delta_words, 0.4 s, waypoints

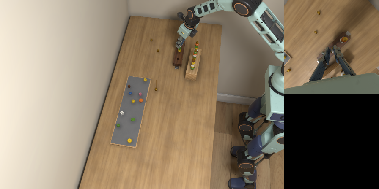R 166 1380 1284, -21 96 17, 66 1 75, 17. Base. Camera 1468, -3 83 56, 100 3 0

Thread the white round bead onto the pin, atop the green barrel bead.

R down 3 tipaway 0 close 1
